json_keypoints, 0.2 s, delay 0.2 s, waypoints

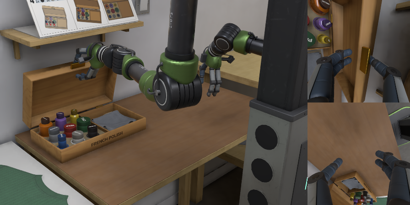R 360 -200 1001, 16 1 -99, -91 38 -14, 79, tips 0 -49 146, 12 48 147, -12 48 147. L 649 181 1075, 80 19 -58, 58 3 81, 32, tips 0 25 145, 12 -24 147, -12 -24 147. Base. Camera -578 879 1527, 70 -60 -39, -65 -76 1
{"right": {"points": [341.0, -201.7, 1119.9, 405.5, -219.0, 1008.6, 314.8, -181.4, 994.4], "thumb": [0.0, -48.7, 145.7], "index": [11.5, 47.7, 146.9], "middle": [-11.5, 47.7, 147.2]}, "left": {"points": [554.0, 158.3, 1144.2, 664.7, 181.3, 1096.3, 634.2, 179.7, 1053.7], "thumb": [0.0, 25.2, 145.4], "index": [11.5, -24.1, 146.7], "middle": [-11.5, -24.4, 146.8]}, "base": [0.0, 0.0, 0.000]}

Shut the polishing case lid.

{"right": {"points": [340.8, -201.8, 1120.2, 405.5, -218.6, 1008.7, 313.8, -181.6, 994.6], "thumb": [0.0, -49.0, 145.6], "index": [11.5, 48.1, 146.9], "middle": [-11.5, 48.1, 147.2]}, "left": {"points": [533.3, 157.0, 1153.4, 635.8, 179.7, 1090.4, 603.1, 178.0, 1055.0], "thumb": [0.0, 23.1, 146.0], "index": [11.5, -22.6, 146.7], "middle": [-11.5, -21.9, 146.8]}, "base": [0.0, -0.2, 0.000]}
